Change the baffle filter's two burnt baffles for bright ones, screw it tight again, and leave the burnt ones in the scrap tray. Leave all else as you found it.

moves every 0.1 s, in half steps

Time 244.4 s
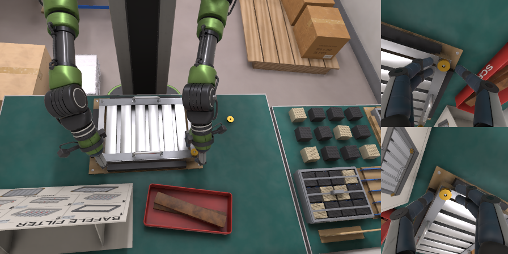C562 R453703324500600500439500579042t500470645i512529646m488529647e427622420 L531703332500600500533500405042t500530646i512471647m488471647e537622431

R493446520500484500500 L501448516500484500500
R482462541500462500500 L502460532500462500500
R470482570500436502500 L503478552500436500500
R461494592500412500500 L504492570500412500500
R456500608500396500500 L507498581500396498500
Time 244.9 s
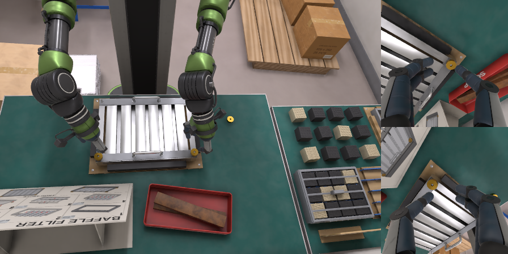C562 R449696334499600500419499558042t500470645i512529646m488529647e426622428 L531696339499600500559501419042t500530646i512471647m488471647e538622436

R453502616500388498500 L509502587500388498500
R453504620500384498500 L509502589500386498500
R453504620500382498500 L509502589500384498500
R453506620500382500500 L509504591502384498500
R451506621502384500500 L509504591502384498500
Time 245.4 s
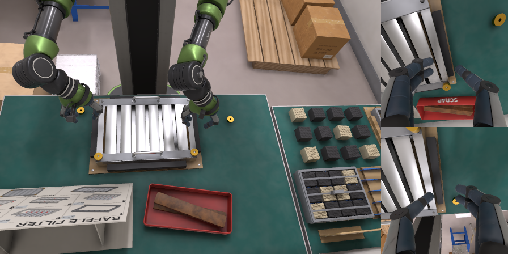C562 R439697357500600498402499482042t500470645i512529646m488529647e428621438 L533696357499600499599500486042t500530646i512471647m488471647e539622441

R453506618502386502500 L509504591502384500500
R456504608498386504500 L509504593502384500500
R465504588494386506500 L509504595498386504500
R475504559488386507500 L507504595492388508500
R484502529485386509500 L509504595487388509500
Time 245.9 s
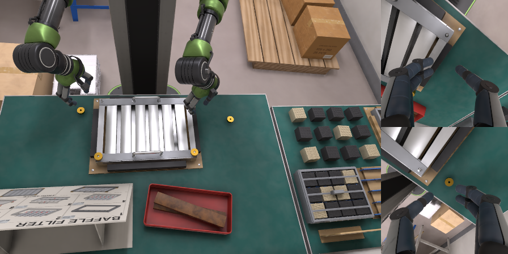C562 R431698376500600494445495417042t500470645i512529646m488529647e429618448 L534697375499600496579503562042t500530646i512471647m488471647e541621448

R491502510485384511500 L509502595485386511500
R496502500489380511500 L509502587489384509500
R498502496495378510500 L512502575493382510500
R498502492503378510500 L519502551498380508500
R499500490511380511500 L529502522502378508500
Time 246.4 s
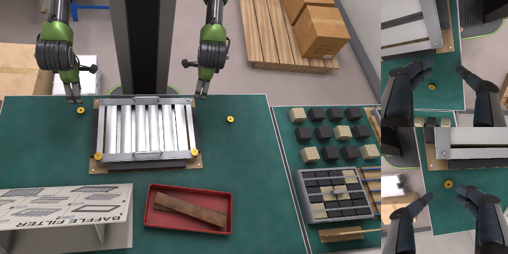C562 R430699377502599488525487404042t500470645i512529646m488529647e423618449 L537698391500599487509513599042t500530646i512471647m488471647e538617463

R499500488515384511500 L536502496506380508500
R499500488517388511500 L541502478508382508500
R499502490515388511500 L544502470512384509500
R498502492510388509500 L546502469514386509500
R498502492504386504500 L548502469514388509500
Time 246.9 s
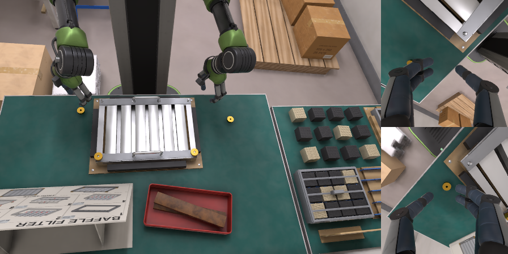C562 R430699374501600499587499451042t500470645i512529646m488529647e419619445 L545699388502600494432506573042t500530646i512471647m488471647e528618457

R498500494502384502500 L548500471512388507500
R498500494500384500500 L548500471508386504500
R498500494500384500500 L546500471504386502500
R498500494498384500500 L546502471500386502500
R498500492498384500500 L546502471498384500500
